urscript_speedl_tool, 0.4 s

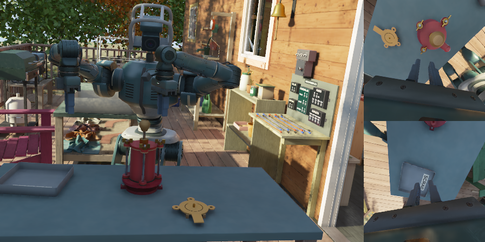R -373 292 1233, 1 100 0, 53 0 -85, 22. L -50 288 1282, 0 100 1, -53 0 85, 22. Base. Camera 587, 2 24 97, 100 -7 0

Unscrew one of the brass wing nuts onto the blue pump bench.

speedl(in_tool([0.000, 0.000, 0.000, 0.00, 0.00, 0.00]), a=5) # right
rq_move(204) # right
speedl(in_tool([0.012, -0.010, 0.107, 0.00, 0.01, 0.00]), a=5) # left
rq_move(203) # left
set_base([0.000, 0.000, 0.000])
